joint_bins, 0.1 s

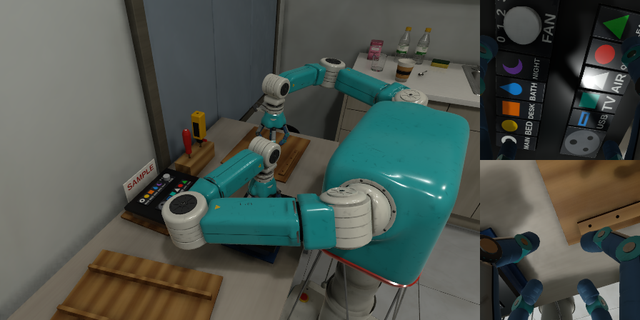R joints 89 41 -68 104 -85 95 48, 420 -95 169, 1 -1 -100, -83 -55 0, 50, tips 0 -32 123, 32 0 123, 0 32 123, -32 0 123. L joints 72 47 -67 131 -97 94 -16, 314 138 86, 0 0 -100, -39 -92 1, 126, tips 0 69 123, 70 0 123, 0 -70 123, -70 0 123. Torso joints 400. Base. Camera -24 719 757, 47 -66 -59, -81 -58 0

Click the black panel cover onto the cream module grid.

128 128 128 128 128 128 128 101 128 128 128 128 128 128 128 128 128 128 128 128 128 128 129 128 128 129 142 255 128 129 128 128 128 128 128 128 128 128 128 128 128 128 128 128
